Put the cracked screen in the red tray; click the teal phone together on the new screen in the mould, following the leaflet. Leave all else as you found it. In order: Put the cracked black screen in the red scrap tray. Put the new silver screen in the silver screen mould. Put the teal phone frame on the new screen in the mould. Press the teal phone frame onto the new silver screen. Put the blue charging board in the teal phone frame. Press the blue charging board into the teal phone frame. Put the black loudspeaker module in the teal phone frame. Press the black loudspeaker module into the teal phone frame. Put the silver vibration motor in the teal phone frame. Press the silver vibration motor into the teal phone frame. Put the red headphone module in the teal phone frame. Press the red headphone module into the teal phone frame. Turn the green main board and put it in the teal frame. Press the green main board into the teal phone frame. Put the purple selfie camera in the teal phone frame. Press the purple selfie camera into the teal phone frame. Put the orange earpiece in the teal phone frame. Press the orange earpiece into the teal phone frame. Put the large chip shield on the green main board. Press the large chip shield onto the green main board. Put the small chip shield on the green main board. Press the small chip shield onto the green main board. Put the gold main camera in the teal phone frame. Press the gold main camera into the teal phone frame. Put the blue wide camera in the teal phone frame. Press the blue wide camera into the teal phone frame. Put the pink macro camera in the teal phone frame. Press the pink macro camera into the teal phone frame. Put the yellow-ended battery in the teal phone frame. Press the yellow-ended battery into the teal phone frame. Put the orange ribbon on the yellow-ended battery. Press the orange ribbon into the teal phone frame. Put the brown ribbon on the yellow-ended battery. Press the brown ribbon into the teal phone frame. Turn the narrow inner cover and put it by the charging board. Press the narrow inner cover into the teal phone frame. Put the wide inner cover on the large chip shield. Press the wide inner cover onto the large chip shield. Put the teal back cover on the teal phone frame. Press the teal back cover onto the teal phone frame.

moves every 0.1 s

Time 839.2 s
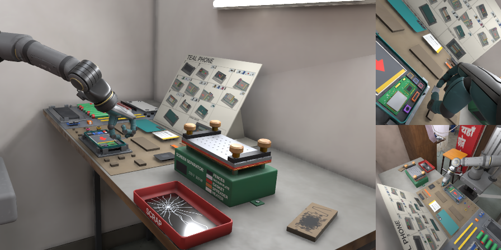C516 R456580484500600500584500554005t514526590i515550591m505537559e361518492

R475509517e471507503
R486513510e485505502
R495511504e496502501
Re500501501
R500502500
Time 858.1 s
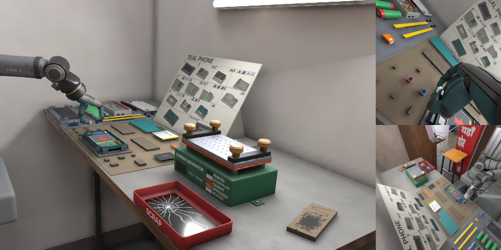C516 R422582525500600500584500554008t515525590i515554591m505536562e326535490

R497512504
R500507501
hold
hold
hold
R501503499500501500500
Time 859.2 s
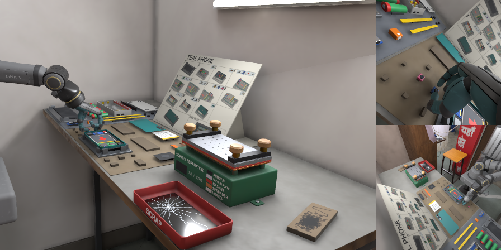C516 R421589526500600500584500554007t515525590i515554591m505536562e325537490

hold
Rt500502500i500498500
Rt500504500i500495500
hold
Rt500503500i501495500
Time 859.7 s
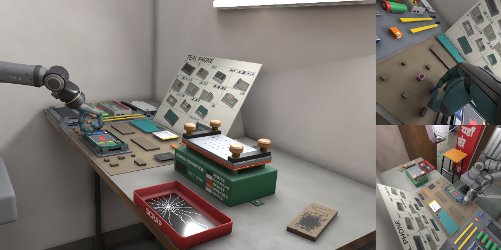C516 R422589526500600500584500554002t515528590i515550592m505536562e326537490

Ri501495500
Rt500498500i500499500
Rt500500499i500499499m500500499
Rm500500498
Rt500502499i500497499m500500497
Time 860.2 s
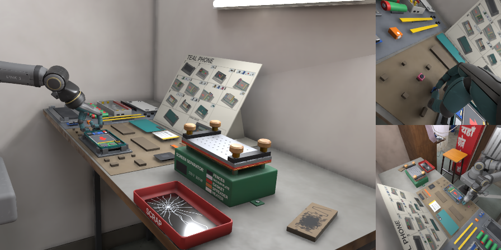C516 R422589526500600500584500554002t515527590i515548592m505536561e326537490

hold
Rm500500498
hold
hold
R500491499
R501483499
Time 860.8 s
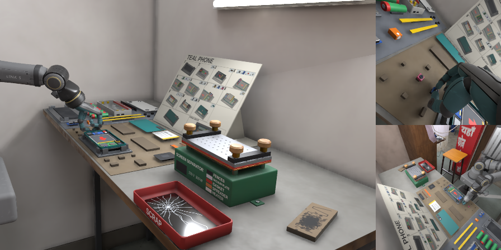C516 R421587526500600500584500554002t515527590i515548592m505537558e326536490

R503475496e500496498
R508473491501501499500
R519478478501501498500
R529485465502501496500
R539492453503501495500e525480505
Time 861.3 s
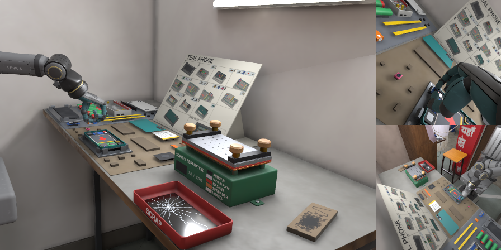C516 R428578519503600502585497553002t515527590i515548592m505537558e328533490

R543497447503501495500e532479506
R545499444503501495500e540478506
R545501444503502495500
R540503451502502495500
R533506459502501495500
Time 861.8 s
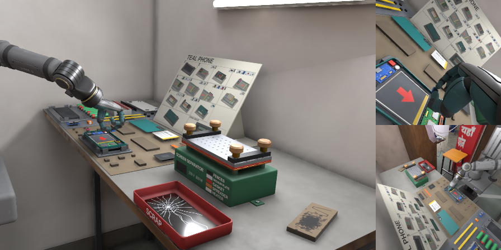C516 R446578499509599506585489551002t515527590i515548592m505537558e345523492

R522511473
R513514485
R505512494
R502507498
hold
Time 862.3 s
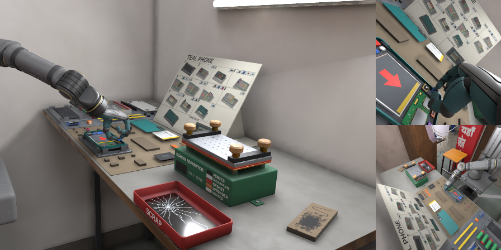C516 R452583492512599507585486551002t515527590i515548592m505537558e353520493

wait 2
R500501500500502500500
R500503500500503500500
R500505500500504500500
R500505500t500502500i500498499
R501503500500502500500t500501500i500499500
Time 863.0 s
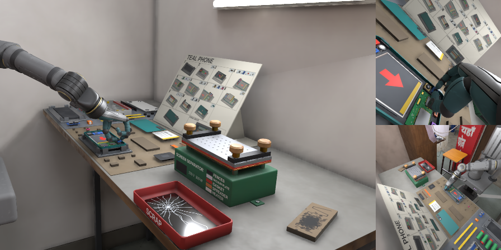C516 R452584492513599507587486548002t515527590i515548592m505537558e352521493

Rt500499500i500501500
Rt500498500i500502500
Rt500497500i500503500
R500500499i499505500m500500502
Rt500499500
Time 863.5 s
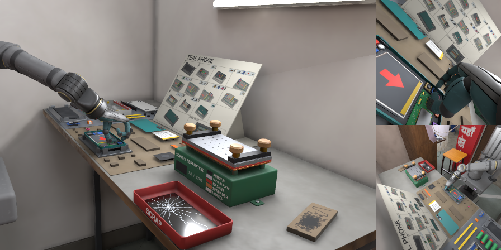C516 R452585492513599506587486547006t514525591i515551592m505536559e352522493

Rt500501500m500500503
hold
R501496500
R501493500500500501500m500500501
R502493499498498504500
R502496497496496507500
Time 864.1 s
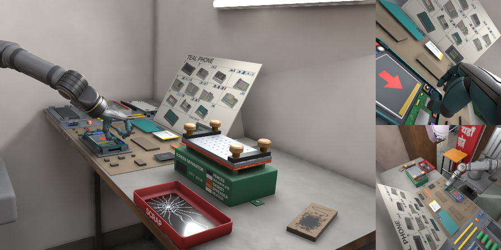C516 R452583492511599506587487548007t514526591i515553592m505536562e352521493

R503498496495494510500
R503499496495494510500
hold
hold
hold
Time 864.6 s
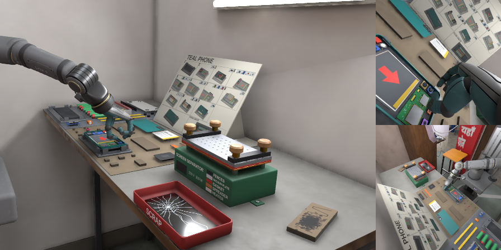C516 R452583491501600500584500554007t514526591i515553592m505536562e357520493

hold
hold
hold
R500500500
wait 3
R499500502500505501500t500502500i500497500
R498500503500509501500t500504500i501494500e491511508
R499500503500509501500
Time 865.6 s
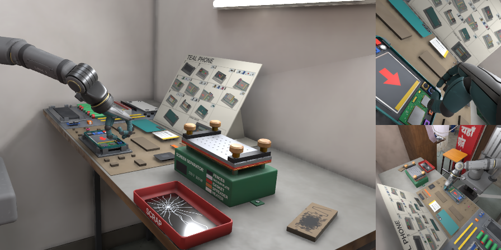C516 R452583492500600500587500550004t514527591i515551592m505536562e356521493

R500501502t500503500i501494500
R501504501t500502500i500494499
R500507500500499500500t500502500i500495499
R500507499500492500500t500503500
R501505499500486500500t500504500i500498500
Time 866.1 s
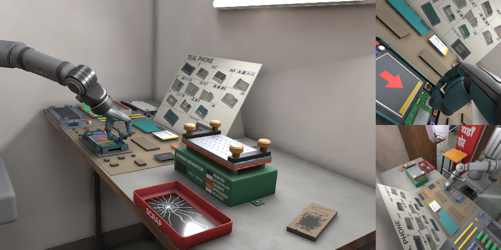C516 R451584492500600500588500547000t514531591i516544592m505536562e356522495

R501506500500486500500t500504500
R501508499500490500500t500502498i500498499
R500509500t501506496i501495497m500500498
R501509500t501503497i500498499
R501509500m500500498
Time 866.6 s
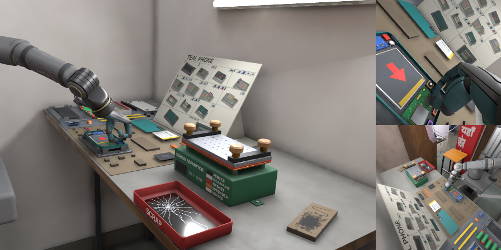C516 R451586492500600500580500559000t514532590i517541589m505536561e359519493

R501509500t501504499m500500498
R500509500
hold
hold
R500508500
R500502500
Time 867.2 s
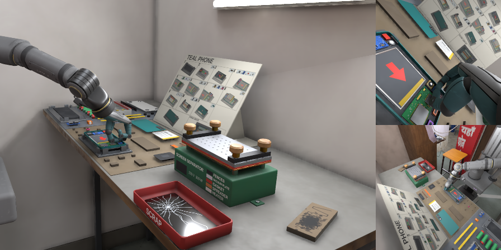C516 R452586492500600501580499559000t515531589i517541588m505536559e359519493

R501496499
R502492497
R504491495
R503492496i500497499
R502496497t501504498i501496498
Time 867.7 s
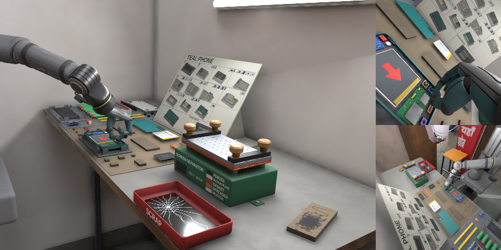C516 R452583491500600500580500560000t515533590i516541590m505536559e360519492

Rt501505498m500500499
Rt501506497i501495497
Rt501507497i501494497
Rm500500499
R500501501500502500500m500501498
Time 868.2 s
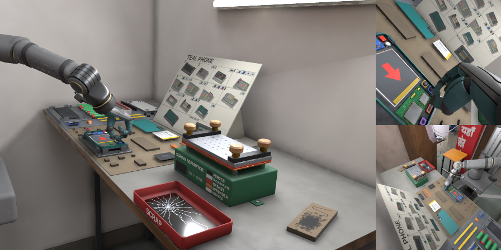C516 R452583491500600500580500559000t515533590i516541591m505536557e360519492

R498503504500506500500t500502499i500499499m500500497
R498506505500506500500i500500499m500500498
R499510503t500501499
R500511501m500500501
R500510499
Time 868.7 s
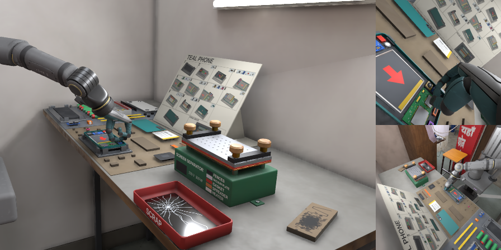C516 R452585492500600500584500555000t514533589i516542590m506537556e358520493

R500510499t501505498i501496498m500500502
R500510500t502510495i502491495m500500501
R500510500t502512494i502489494m500501499
R500510500t502513494i502488494
R500511500t502514494m500500498
Rm500500498
Rt500500502i499500502m500499507
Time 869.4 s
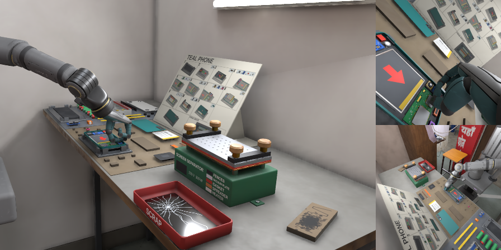C516 R452586492501600501584499555000t514533588i517542589m506537555e358520493

Rt500502502
R500506499
R500499499
R502494498
R503490496i500500502
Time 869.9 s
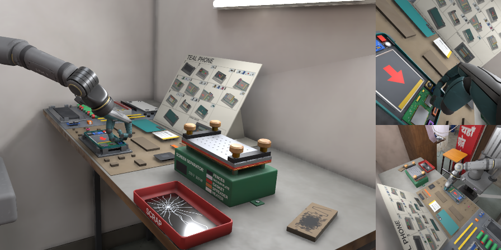C516 R452585492500600500584500555000t514534590i516543591m506536562e358520493

R504491495t501501500i500499500
R502494496t502507496i502493496m500500498
Rt503513492i503488492m500500497
Rt503515490i503487490
Ri503487490m500500497
hold
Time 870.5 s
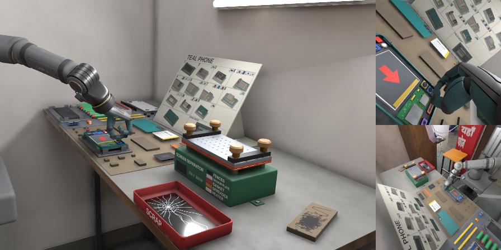C516 R452583491500600500584500555000t515534590i516542591m506536558e358519492

R499496503t502512492i502490492
R495490507t501502497i501500498m500500502
R485489520t500493500i499510500m500499503e476508504
R475493533t500490501i499512501m499500504
R465498546500501500500
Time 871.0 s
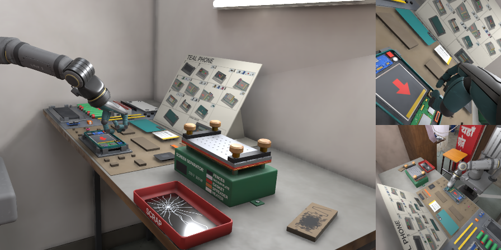C516 R446580498500600500584500555003t515528590i516552591m505536561e352521493

R461500551i499504501m500501502
R459500554t500499500e451523498
R459500554e456524496
R459500554t500501500i500499500e460525495
R459500554e465523493
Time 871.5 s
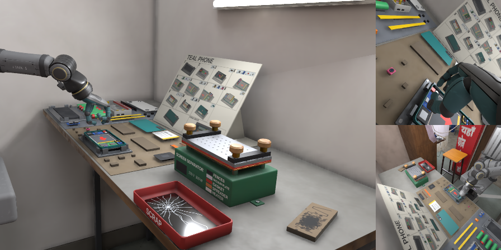C516 R428580520500600500584500554007t515526591i515553592m505537562e332531491

R463503548e472522494
R469508541
R479513528
R488517517
R495514507
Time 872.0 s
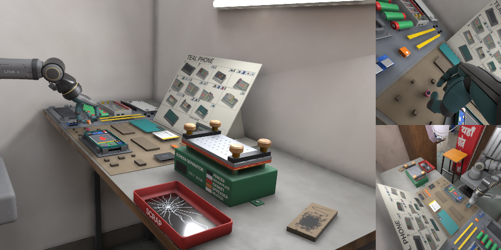C516 R417584534500600500584500554006t515526591i515553592m505537562e323538489

hold
hold
hold
R501504499
R501507499
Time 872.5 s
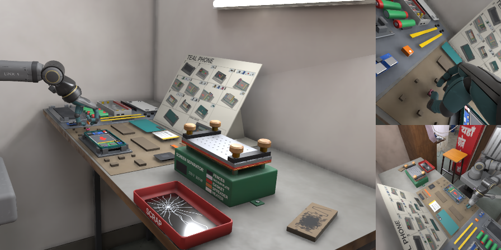C516 R416586535500600500584500554006t515526591i515553592m505537562e323539489

R501509499
R501508498
R501506498
R501503499
hold
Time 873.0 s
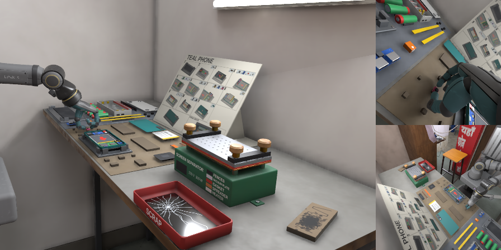C516 R416589534500600500584500554006t515526591i515553592m505537562e323539489

Rt500501500i500497500
Rt500504500i500495500
Ri500495500
Rt500504500i501495500
Rt500498500i500499500
Rt500500499i500498499m500500499
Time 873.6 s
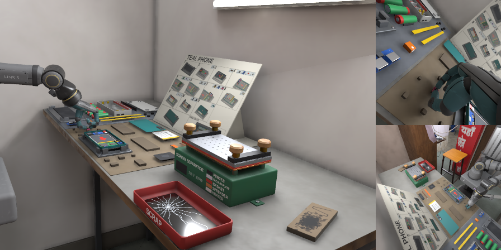C516 R416589534500600500584500554001t515529591i515548592m505537562e323539490

Rm500500498
Rt500503499i500497499m500500497
hold
Rt500502499m500500498
hold
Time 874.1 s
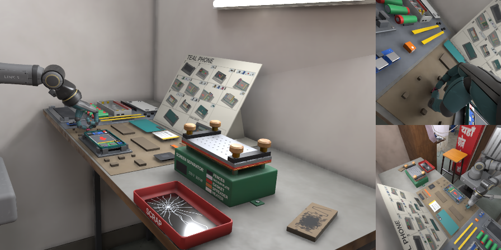C516 R416589534500600500584500554001t515528591i515548592m506537559e323539490

hold
R501493499
R501485499
R503477497501500499500e501497499
R506475493
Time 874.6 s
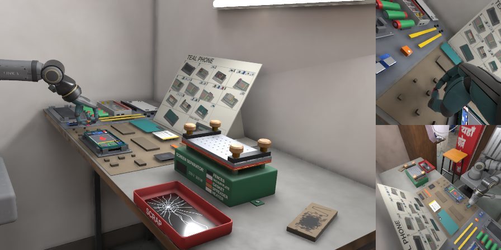C516 R417584534500600500584499554001t515528590i515547592m506537559e323538489

R513477484
R521482473501501498500
R529489462502501497500
R535495454502501496500e519482503
R538499450502500497500e525481505
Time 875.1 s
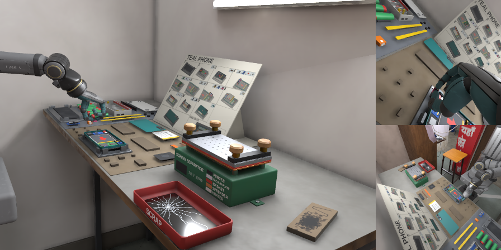C516 R427578521504600503584495553001t515528590i515547592m506537559e327532489

R540500449502500496500
R540500448502501496500
R540500448502501496500
R539500449502501496500e542479502
R538501451e544481501
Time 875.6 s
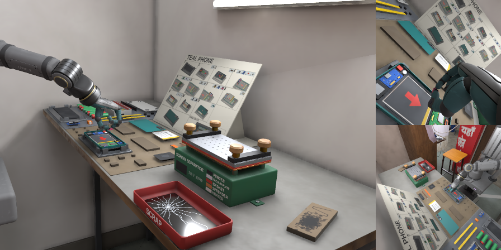C516 R445578500509599506584489553001t515528590i515547592m506537559e342523491

R532504458501500497500e540486500
R525507466501500497500
R516512479
R509513488
R504511495
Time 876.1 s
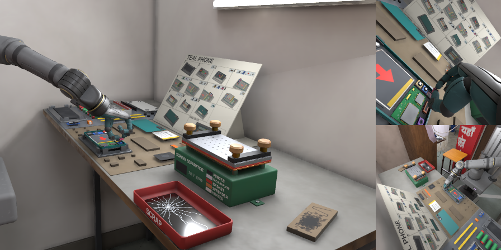C516 R454582489512599507584486552001t515528590i515547592m506537559e356518491

hold
hold
hold
R500502501501502501500
R500504502502503501500
R500505502
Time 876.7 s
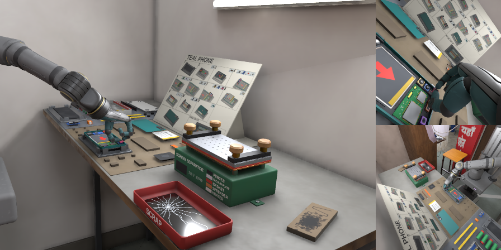C516 R454584489511599508585486551001t515528590i515547592m506537559e356519492

R501505501501501501500i500498499
Rt500501500i500499500
Rt500499500i500501500
Rt500498500i500502500
Rt500497500i500503500
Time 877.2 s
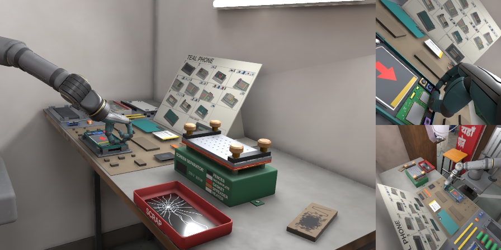C516 R454585490511599509585486550002t514527590i515548592m506537559e357519492

Ri499505500m500500501
Rt500499500
hold
R500499499m500500502
R500496499
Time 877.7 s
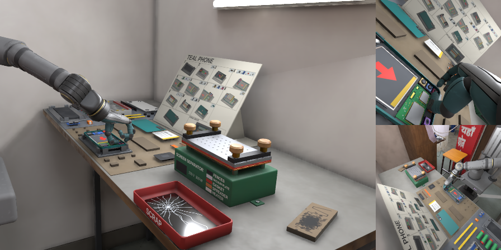C516 R454585490511599509585486550007t514525590i515553592m506537560e357519492

R500493499500500501500m500500502
R501494499498499503500t500501500i500500499
R502496498495498506500
R503498497493497508500
R503498496493497509500
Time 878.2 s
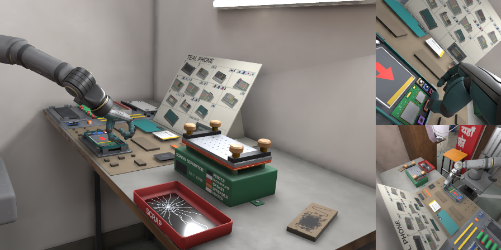C516 R454583489504600503585495553006t514526590i515553591m506537562e358518492

hold
hold
R501500499
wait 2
R499500501500499501500t500501500i500498500
R498500503t500504500i500495500
